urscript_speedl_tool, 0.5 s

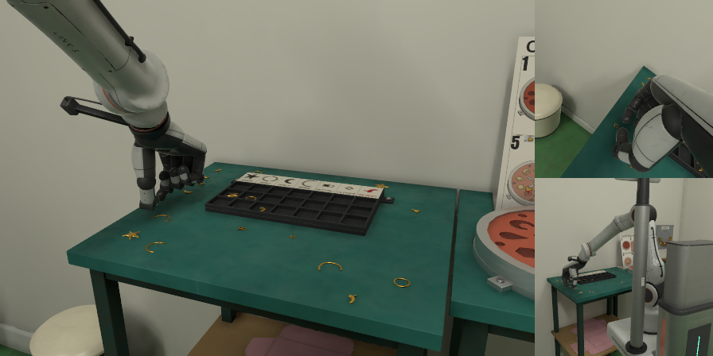R -214 340 805, -12 99 4, 23 -1 97, 2, tips 25 50 154, 26 84 157, 9 62 105, -14 57 93, -30 56 84. Base. Camera 1198, -1 34 94, 100 2 0

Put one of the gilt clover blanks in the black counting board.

speedl(in_tool([0.020, 0.005, 0.026, 0.02, 0.01, -0.14]), a=5)
rq_move(252)
set_thumb([0.000, 0.000, 0.000])
set_index([0.000, 0.000, 0.000])
set_middle([0.000, 0.000, 0.000])
set_ring([0.000, 0.000, 0.000])
set_little([0.000, 0.000, 0.000])
set_base([0.000, 0.000, 0.000])
